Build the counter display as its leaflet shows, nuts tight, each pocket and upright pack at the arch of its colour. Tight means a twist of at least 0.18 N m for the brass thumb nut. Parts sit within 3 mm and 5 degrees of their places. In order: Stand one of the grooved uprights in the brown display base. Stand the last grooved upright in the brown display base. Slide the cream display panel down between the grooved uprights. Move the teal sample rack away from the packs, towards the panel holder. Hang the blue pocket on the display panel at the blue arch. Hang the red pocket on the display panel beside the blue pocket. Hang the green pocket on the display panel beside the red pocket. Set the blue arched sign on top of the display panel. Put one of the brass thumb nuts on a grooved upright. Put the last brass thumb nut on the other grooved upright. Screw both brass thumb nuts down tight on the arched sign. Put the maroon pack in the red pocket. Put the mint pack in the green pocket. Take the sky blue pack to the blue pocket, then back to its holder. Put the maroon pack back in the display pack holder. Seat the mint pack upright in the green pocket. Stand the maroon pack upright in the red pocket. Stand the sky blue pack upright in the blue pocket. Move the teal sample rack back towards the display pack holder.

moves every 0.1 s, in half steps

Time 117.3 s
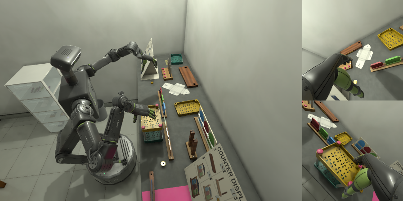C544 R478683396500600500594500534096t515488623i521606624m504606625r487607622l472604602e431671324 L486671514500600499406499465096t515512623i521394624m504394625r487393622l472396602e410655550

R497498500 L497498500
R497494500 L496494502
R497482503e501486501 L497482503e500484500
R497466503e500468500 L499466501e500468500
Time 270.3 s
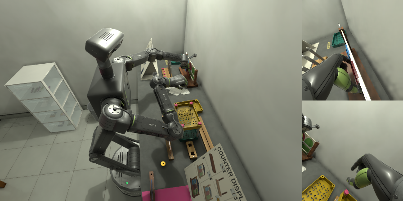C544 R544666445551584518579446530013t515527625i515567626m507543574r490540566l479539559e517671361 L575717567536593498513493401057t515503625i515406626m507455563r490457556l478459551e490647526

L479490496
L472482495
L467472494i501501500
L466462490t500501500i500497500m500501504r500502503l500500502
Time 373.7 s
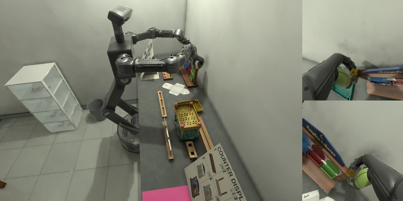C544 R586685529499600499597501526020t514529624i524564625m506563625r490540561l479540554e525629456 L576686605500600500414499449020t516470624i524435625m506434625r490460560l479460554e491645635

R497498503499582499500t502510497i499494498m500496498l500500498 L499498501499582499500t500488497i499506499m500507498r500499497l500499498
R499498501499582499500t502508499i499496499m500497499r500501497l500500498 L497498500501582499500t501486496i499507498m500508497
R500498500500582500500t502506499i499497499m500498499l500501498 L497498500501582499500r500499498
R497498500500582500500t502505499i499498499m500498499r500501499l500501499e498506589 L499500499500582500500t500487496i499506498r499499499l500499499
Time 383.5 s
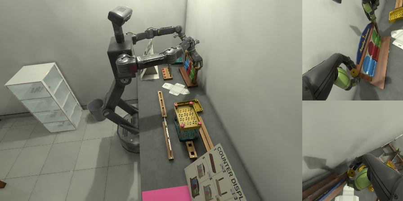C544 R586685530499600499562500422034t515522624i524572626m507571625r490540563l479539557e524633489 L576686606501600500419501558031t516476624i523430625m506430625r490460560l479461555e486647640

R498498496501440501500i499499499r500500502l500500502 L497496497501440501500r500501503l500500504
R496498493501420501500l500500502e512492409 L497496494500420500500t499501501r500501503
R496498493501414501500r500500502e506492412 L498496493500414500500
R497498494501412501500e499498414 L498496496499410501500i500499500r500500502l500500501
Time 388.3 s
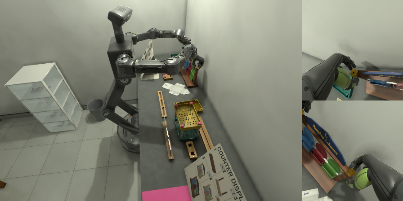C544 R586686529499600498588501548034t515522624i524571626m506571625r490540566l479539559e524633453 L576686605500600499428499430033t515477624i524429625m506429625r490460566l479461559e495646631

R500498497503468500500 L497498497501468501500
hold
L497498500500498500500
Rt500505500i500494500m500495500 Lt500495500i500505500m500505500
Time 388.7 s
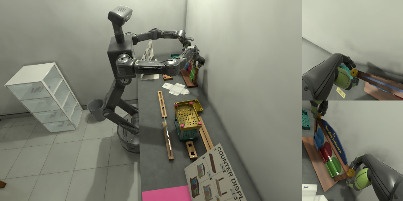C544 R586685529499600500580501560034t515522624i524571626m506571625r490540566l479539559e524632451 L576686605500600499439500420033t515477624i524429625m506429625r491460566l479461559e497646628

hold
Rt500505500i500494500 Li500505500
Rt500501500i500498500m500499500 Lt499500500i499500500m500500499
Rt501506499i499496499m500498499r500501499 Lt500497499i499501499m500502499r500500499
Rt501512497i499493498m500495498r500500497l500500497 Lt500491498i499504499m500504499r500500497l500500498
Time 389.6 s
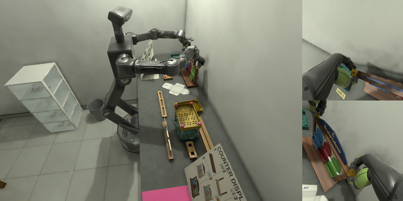C544 R586686529499600500584501555020t515530624i524564625m506565624r490540562l479540556e524632452 L577686605500600499435500424021t515471624i523435625m506434625r491460562l480461556e497646629

R496498502497572500500r500500497l501501498 L496498502500572500500m500505499r499500497l500500498
R496498502499580499500r500500497l500500498 L496498502500580500500t500490498i499505499m500506499r499500497l500500498
R497498500500582497500l500500498e507488559 L496498502500582500500t499489497l500500498
R500498500499582499500 L497498500500582497500t499488497i499506499m500507498r500499497l500499498
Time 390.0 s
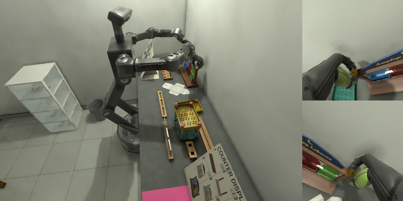C544 R586686530499600500600501501020t514529624i524564625m506565624r491540559l479540553e525629461 L576686605499600500404499472020t517470624i523436625m506434625r490461559l479461553e488646638

R500498500499584499500r500501498l500501498 L497498500500582497500t499486496i499507498m500508497
R497498500500582500500 L497500500500582500500t499487496
R497496500500582500500 L497500500500582500500t498488496i499506498m500507497r500499499l500499499
R500496500499582499500t503509498i499494499r499501499l500501499 L497498500500580500500
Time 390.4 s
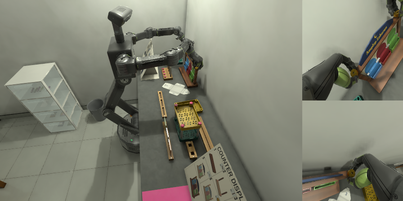C544 R586686530499600500582500442021t514529624i524564625m506565624r491541557l479541552e525630479 L576686606500600500406500533019t517470624i523436625m506435625r490459557l479460552e484647641

R497496500499562499500t502505499i499497499m500498499r500501500 L499498499500562497500t499494498i500502499m500503499
R496498499500530500500t500501500i500500499m500499500r500500501l500500501 L499498499500532497500t501500500i500500501m500500501r500501500l500501501
Rt500498500i500502500m500502500r500499501l500499501 Lt500502500i500498500m500498500
Rt500496500i500504500m500504500 Lt500504500i500496500m500496500
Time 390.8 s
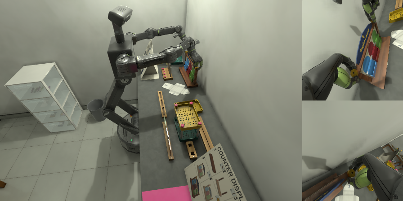C544 R586686530499600499562500421023t513528624i524565625m506566625r490541557l478542552e523632489 L576686606501600499419501558022t517472624i524435626m506434625r490460557l478460552e486648639

Rt500495500i500505500m500505500 Lt500504500i500496499m500496499
Rm500503500 Lt500503500i500496500m500497500r500500501
Rt501497500i500503500r500500503l500500502 Lt499502500i500497500r500500503l500500502
Rr500499504l501497503 Lt499502501r500500504l501500503
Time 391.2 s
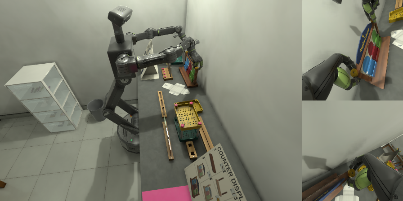C544 R586686530499600499562500421032t513523624i524570625m507570625r490540558l478541552e523632489 L576686606501600500419501558030t517475624i524431625m506430625r490460558l478460553e486648639

Ri499501500r500500507l501498505 Lm500499500r500499505
Rm500501500 Lt499501500r500499504l500499504
Rl500500503 Lr500499503l500500503
Rr500500502 Li500499501r500500502l500500503
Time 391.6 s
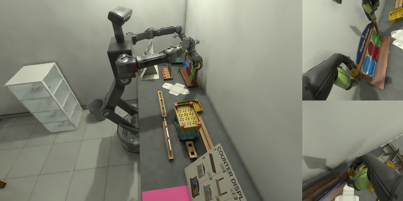C544 R586686530499600499562500422033t514523624i524571625m507571625r490540564l479539557e523632489 L576686606501600500419501558032t516477624i524430625m506429625r490459563l478460557e486648639

Rl500500502 Lr500500502
R497496497500480500500r500500501 L497498497500480500500
R497496497500446500500 L497498497501446501500l500500501
R497496494501422501500 L496498496501422501500
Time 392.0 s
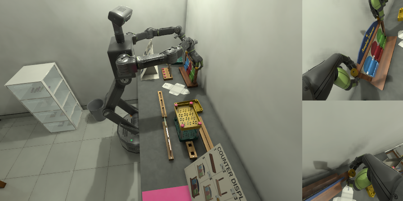C544 R586686530499600499576500435034t514522624i524571625m507571625r490540566l478539559e525631482 L576687606500600500409500542033t515477624i524429626m506429625r490459565l479460559e484648641

R496496493501414501500 L498494493500414500500l500501501
R497496494503414500500 L498496496497412500500
R497498497503408500500 L498496496499408499500
R497500497501402501500e494508422 L500498497500400500500e519502480
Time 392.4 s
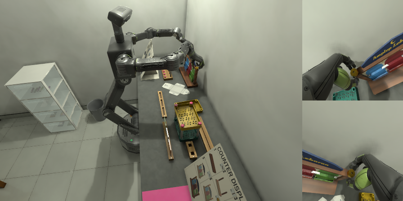C544 R586685530499600499600501496034t514522624i523571625m507571625r490540566l478539559e525632462 L576686605500600499403500478033t515477624i524429626m506429625r490459565l478461560e486647639

R498498496501404501500 L501496496500404500500
R498496496501410501500 L501496496500410503500
R498498496503432500500e495508476 L498496496499430501500e533502460
R500498497503466500500 L497496497500464500500
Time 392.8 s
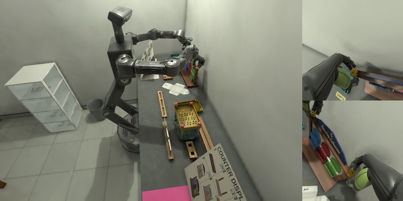C544 R586686529499600499582501557034t514522624i523571625m507571625r490540566l478539559e524633452 L576686605501600499435500424033t515477624i524429626m506429625r490459565l478461560e496647629

hold
hold
Rt501505500i500496500m500496500 Lt500496500i500507499m500504500
hold
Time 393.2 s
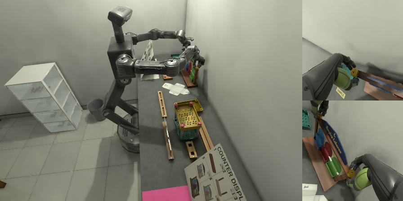C544 R586685529499600499580501560032t515523624i523570625m507571625r490540566l478539559e524633452 L576686605501600499439500421031t515476624i524430626m506430625r490459565l478461560e497647628

hold
Rt500504500i500496500m500496500 L497498497t500497500i500502500m500504500
Ri500499500m500499500 Lt499500500i500499500m500500501
Rt501508498i500497499m500497499r500501498l500501498 Lt500498500i500501500m500501500l501500499
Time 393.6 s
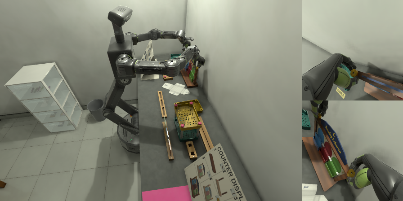C544 R586685529499600499580501560023t515528624i524566625m507566625r490540566l478539559e524633452 L576686605501600499439500421023t515473624i524435625m506433625r490459565l478461560e497647628

Rt501514496i499495498m499495498r500500497l501500497 Lt500492498i499504499m500503498r500500498l501499498
Rt501512496l501501497 Lt501486496i499507498m499507497r500500497l501500497
Rt501512497i499493499m500493498r500500497l501501498 Lt501486496i499507498l501500497
Rm500493498r500500497l501500498 Lt501486496i499508498m500508498r499500497l501500497
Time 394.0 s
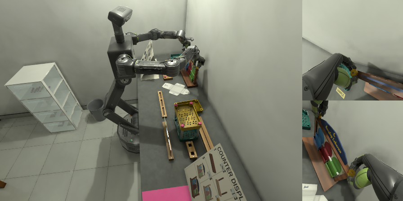C544 R586685529499600499580501560020t515530624i523565625m506566625r490540562l479540556e524633452 L576686605501600499439500421019t515470623i524437625m506434624r491459563l479461557e497647628

R497496497500516500500l500500498 L497498497500514500500r499500497
R496498499500548500500t501513496r500500497l500500498 L499498499500546500500l500500498
R496498502499572499500t501512496l500500498 L497498500500572500500r500499497l500500498
R496498502499580499500e508482549 L496498502500582500500l500500498
